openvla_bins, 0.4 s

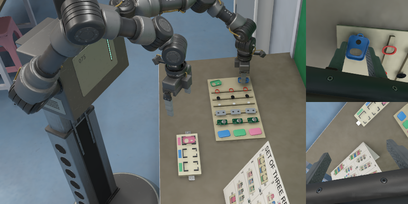R 87 -4 1358, 11 73 68, 52 -62 59, 110. L 440 -116 1995, 10 73 68, -14 69 -71, 38. Camera 1349, -11 -73 -68

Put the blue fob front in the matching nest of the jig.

128 128 128 128 128 128 255 100 147 93 128 125 125 83
